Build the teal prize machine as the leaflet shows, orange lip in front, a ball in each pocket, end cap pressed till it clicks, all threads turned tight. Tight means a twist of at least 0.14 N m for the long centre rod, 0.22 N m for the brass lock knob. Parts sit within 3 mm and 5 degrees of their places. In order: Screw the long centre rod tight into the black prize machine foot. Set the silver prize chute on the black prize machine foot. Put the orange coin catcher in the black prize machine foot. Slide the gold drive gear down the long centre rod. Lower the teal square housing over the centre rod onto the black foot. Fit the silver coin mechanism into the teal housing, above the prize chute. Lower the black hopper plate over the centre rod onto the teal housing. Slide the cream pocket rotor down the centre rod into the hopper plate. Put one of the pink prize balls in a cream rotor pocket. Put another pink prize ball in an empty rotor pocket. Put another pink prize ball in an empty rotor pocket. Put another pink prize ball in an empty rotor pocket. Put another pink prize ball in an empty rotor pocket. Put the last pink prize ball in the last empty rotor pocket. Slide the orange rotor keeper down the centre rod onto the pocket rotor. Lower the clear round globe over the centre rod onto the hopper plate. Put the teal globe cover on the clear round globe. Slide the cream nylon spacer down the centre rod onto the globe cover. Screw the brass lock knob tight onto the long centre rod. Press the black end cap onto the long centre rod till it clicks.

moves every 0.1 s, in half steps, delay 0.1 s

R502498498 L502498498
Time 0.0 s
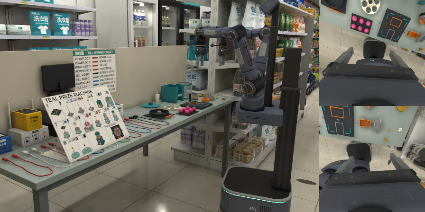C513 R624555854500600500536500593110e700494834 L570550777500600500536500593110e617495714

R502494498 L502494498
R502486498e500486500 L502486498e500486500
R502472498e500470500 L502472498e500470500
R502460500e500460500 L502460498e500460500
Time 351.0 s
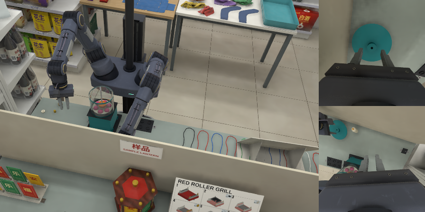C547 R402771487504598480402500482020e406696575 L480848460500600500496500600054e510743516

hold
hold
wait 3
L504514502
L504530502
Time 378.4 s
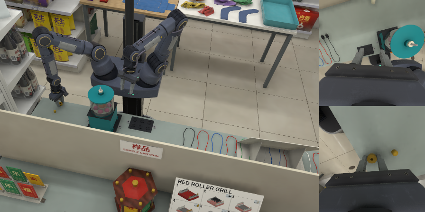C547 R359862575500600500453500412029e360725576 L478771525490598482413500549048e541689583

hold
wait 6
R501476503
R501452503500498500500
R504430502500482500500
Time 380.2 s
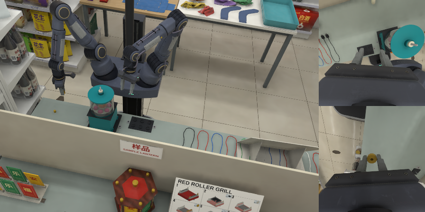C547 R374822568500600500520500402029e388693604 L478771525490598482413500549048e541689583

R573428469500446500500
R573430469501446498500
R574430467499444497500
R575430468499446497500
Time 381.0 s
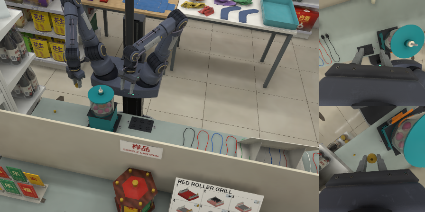C547 R406792554499600500586501449029e393691619 L478771525490598482413500549048e541689583

R576434466501446498500
R576432466499446497500
R578432466499446497500
R578434466500446500500
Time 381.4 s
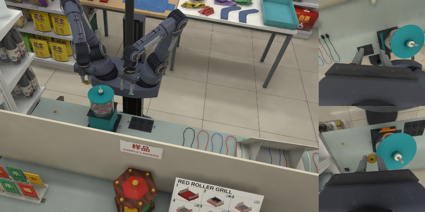C547 R422777547500600500599500488029e393691613 L478771525490598482413500549048e541689583

R575440469500448500500
R564458473500456500500
R550478480501466498500
R526510490501478498500
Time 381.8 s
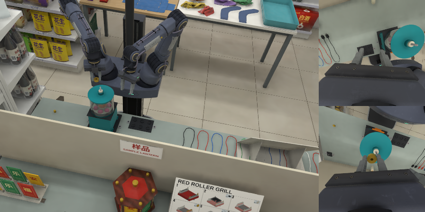C547 R437766540500600500597500524029e395691603 L478771525490598482413500549048e541689583

R511534496498484499500
R502542501
R501534503500498500500
R500520504
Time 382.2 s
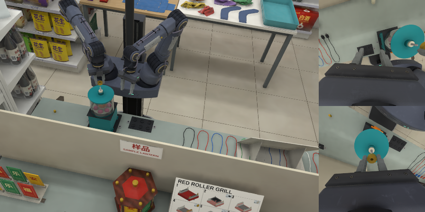C547 R439773539500600500594500533029e396691599 L478771525490598482413500549048e541689583

hold
hold
hold
hold
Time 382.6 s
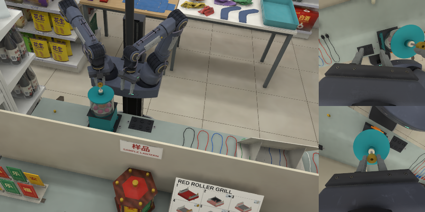C547 R439775539500600500594500533029e396691599 L478771525490598482413500549048e541689583

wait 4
R499498502
hold
hold
hold
R498504504498500499500
R496510505496500500500
R498516504
R500518504
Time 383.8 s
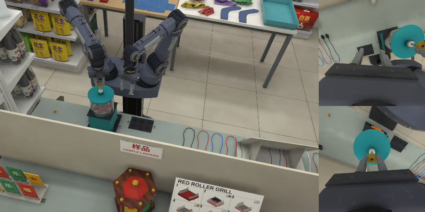C547 R439776539500600499594500533029e395691600 L478771525490598482413500549048e541689583

R501512503
hold
hold
hold
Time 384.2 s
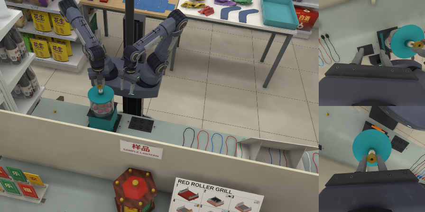C547 R439779539500600498594500533029e396691599 L478771525490598482413500549048e541689583

R498508504
R498516504
R499520502
R499518502
hold
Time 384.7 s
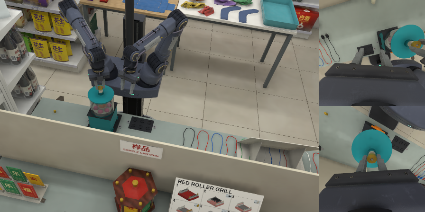C547 R439782539500600499594500533029e396691597 L478771525490598482413500549048e541689583

R498502504
hold
hold
R497500503500544500500
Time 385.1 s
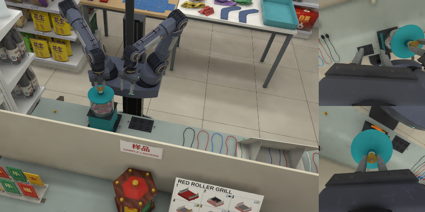C547 R439783539500600498594500533029e396691597 L478771525489598482413500549048e541689583

R497500503500588500500
R497500503500606500500
R497500503500606500500
R497500503500608500500
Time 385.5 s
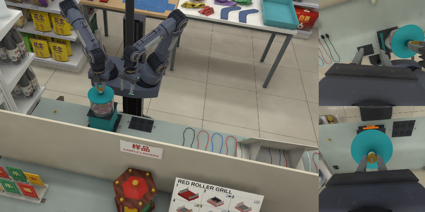C547 R439783539500600499593500464029e397691597 L478771525489598482413500549048e541689583

R495500502500608500500
R494500504500610500500
R494500504500608500500
R494500504499608502500
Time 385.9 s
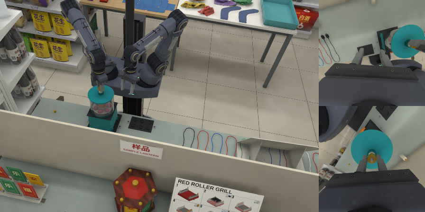C547 R439783539499600499540500408029e399691597 L478771525489598482413500549048e541689583

R493500506501610503500
R493500506502608501500
R493500506502606501500
R492500508502608501500
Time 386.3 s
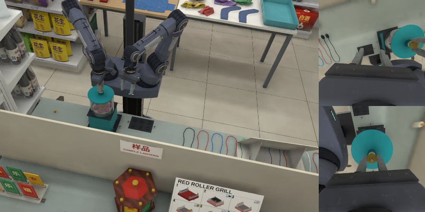C547 R439783539500600500462500407029e400690597 L478771525489598482413500549048e541689583

R492500508502608501500
R494500508502606501500
R494500508504608502500
R494500508504610502500
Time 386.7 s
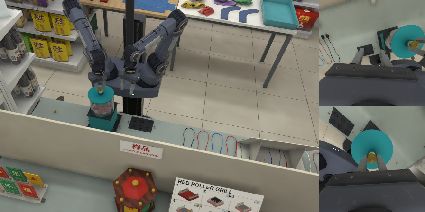C547 R439783539500600500407500463029e401690598 L478771525489598482413500549048e541689583

R496500509502606501500
R496500509502606501500
R496500509503610499500
R496500509503608499500
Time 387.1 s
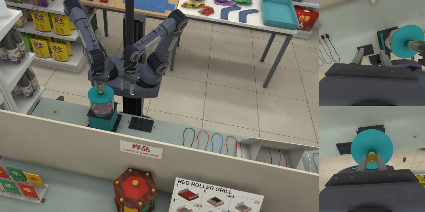C547 R439783539501600500408500539029e402689599 L478771525489598482413500549048e541689583

R499500508503608499500
R499500508503606499500
R499500508500608500500
R499500508500608500500e512496507
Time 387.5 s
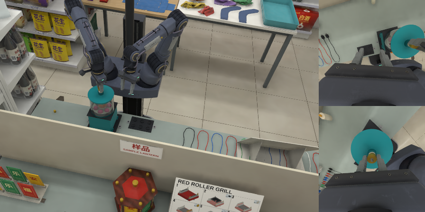C547 R439783539501600500464501593029e403689600 L478771525490598482413500549048e541689583

R499500506500608500500
R499500506500606500500
R499500506501608498500
R498500504500608500500
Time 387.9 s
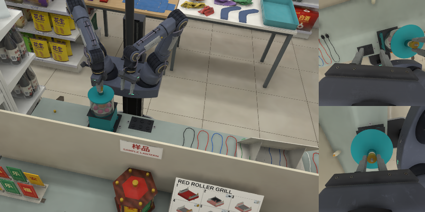C547 R439783539501600499541500591029e405688601 L478771525490598482413500549048e541689583

R498500504500600500500
R498500504500562500500
R498500504500522500511
hold
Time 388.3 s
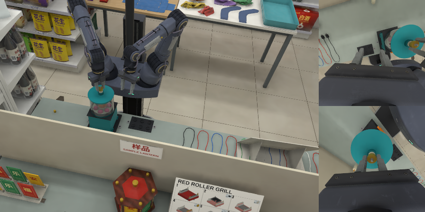C547 R439783539501600498578500562029e407688602 L478771525490598482413500549048e541689583

hold
hold
hold
hold
R501500503500454500500
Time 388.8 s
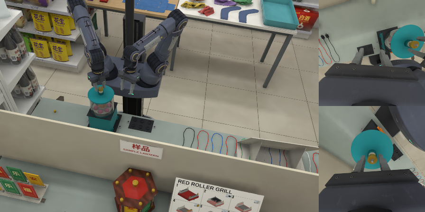C547 R439783539501600499578500562040e406688602 L478771525490598482413500549048e541689583

R501500503500408500500
R499498502500392500500
R501498503500388500500
R501498503500388500500
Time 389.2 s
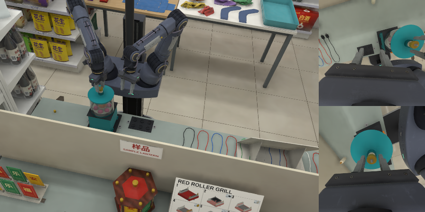C547 R439783539502600500525500597040e405688601 L478771525490598482413500549048e541689583

R501500503500390500500
R501500503500388500500
R500498504500388500500
R498498504500388500500
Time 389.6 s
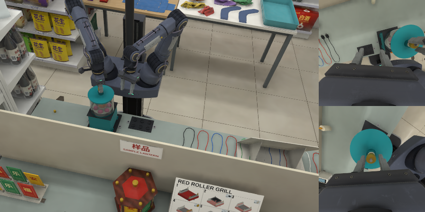C547 R439783539502600501446500584040e403689599 L478771525490598482413500549048e541689583

R499500502500388500500
R501500503500390500500
R501498503500386500500
R499498502500390500500
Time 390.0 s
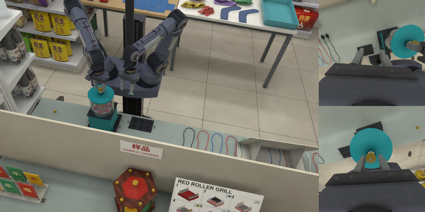C547 R439783540501600502401500517040e402689598 L478771525490598482413500549048e541689583

R499498502500386500500
R499500502500390500500
R501500503500388500500
R501500503500386500500
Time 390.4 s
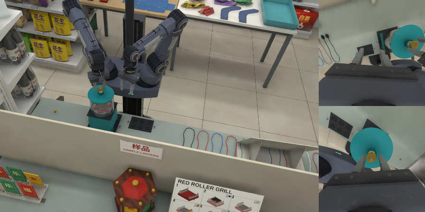C547 R438783539499600502422501438040e401690597 L478771525490598482413500549048e541689583

R499498502500388500500
R499498502498390499500
R499498502498390499500
R501498503500388500500
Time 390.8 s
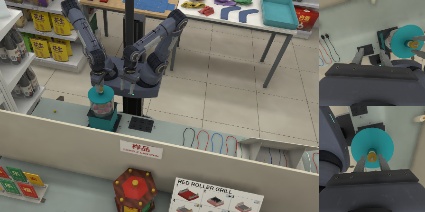C547 R438783539499600500493500400040e399690597 L478771525490598482413500549048e541689583

R501500503500388500500
R501500503500388500500e498500504
R501498503499390502500
R501498503500388500500
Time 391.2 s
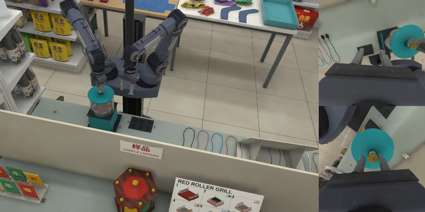C547 R438783539499600499569500428040e398691597 L478771525490598482413500549048e541689583

R499500502500386500500
R499500502498390499500
R501498503498398499500
R501498503500434500500
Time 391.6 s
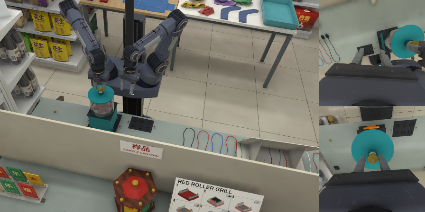C547 R438783539500600498600500502040e396691597 L478771525490598482413500549048e541689583

R501498503500474500500
hold
R501498503500502500460
R501498503500502500500
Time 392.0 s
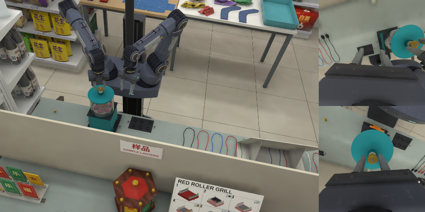C547 R439783539500600498597500523040e396691597 L478771525490598482413500549048e541689583

hold
R499500502
hold
hold
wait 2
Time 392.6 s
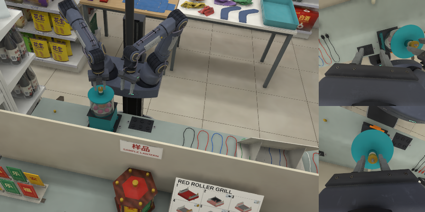C547 R438783539500600499598500522034e396691597 L478771525490598482413500549048e541689583

hold
hold
hold
hold
R497498501499546502500
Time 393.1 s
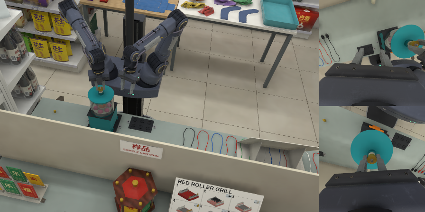C547 R439783539501600499598500522027e396691597 L478771525489598482413500549048e541689583

R497498501499592502500
R497498501500612500500
R496498500500614500500
R495498502499616502500
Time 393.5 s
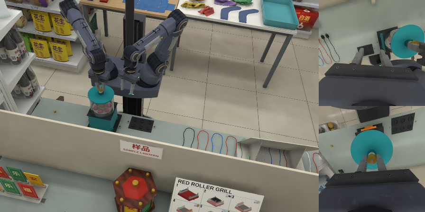C547 R439783539500600499587500451027e397691597 L478771525489598482413500549048e541689583

R493498501499616502500
R492498503500614500500
R492498503502612501500
R491498505502612501500
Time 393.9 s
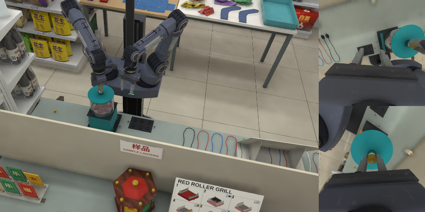C547 R440783539499600500522500402027e399690597 L478771525489598482413500549048e541689583

R491498505501614503500
R490498507501616503500
R490498507502612501500
R492498509502612501500
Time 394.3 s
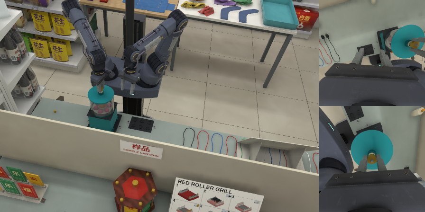C547 R440783538500600500443500418027e400690597 L478771525489598482413500549048e541689583

R492498509502616501500
R493498510504616502500
R493498510504616502500
R495498511503612499500
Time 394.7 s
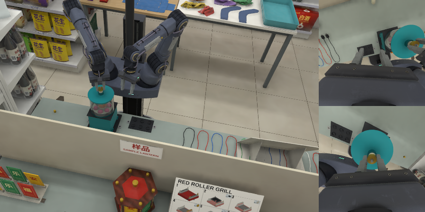C547 R439783538500600500401500488027e402690598 L478771525489598482413500549048e541689583

R495498511503614499500
R497498512503614499500
R497498512503614499500
R500498511503614497500
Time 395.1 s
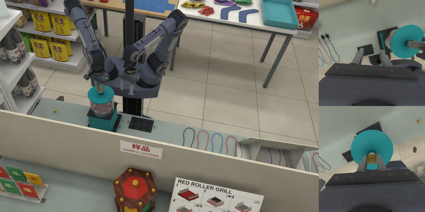C547 R439784538500600500424500565027e403689599 L478771525490598482413500549048e541689584

R500498511503616497500e512496507
R500498509501610498500
R501498507501612498500
R501498507501614498500
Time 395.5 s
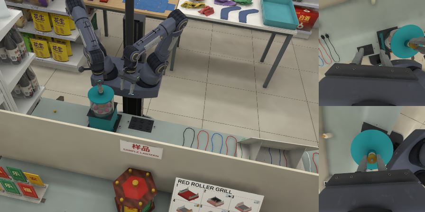C547 R439784539501600500498500600027e405688600 L478771525490598482413500549048e541689583

R502498505501612498500
R500498504501614498500
R500498504500606500500
R501498503500568500500
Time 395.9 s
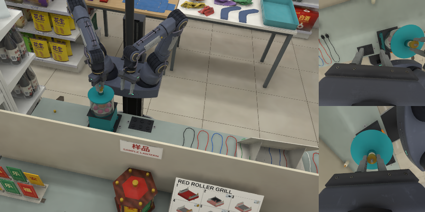C547 R439784539501600499571500570027e407688601 L478771525490598482413500549048e541689583

R499498502500526500513
hold
hold
hold
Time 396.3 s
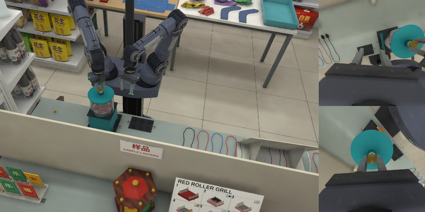C547 R439784539501600499579500561040e407688601 L478771525490598482413500549048e541689583

hold
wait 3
R501500503500452500500
R501500503500406500500
R499498502500390500500
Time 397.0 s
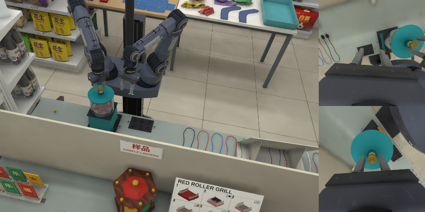C547 R439784539501600499563500578040e406688601 L478771525490598482413500549048e541689583

R501498503500388500500
R501500503500390500500
R500500504501388498500
R500498504501388498500
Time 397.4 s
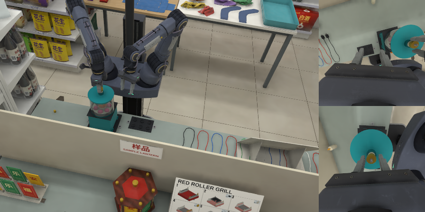C547 R439784539501600500484500599040e404689600 L478771525490598482413500549048e541689583

R499498502500388500500
R499498502500388500500
R501500503500390500500
R501500503500388500500
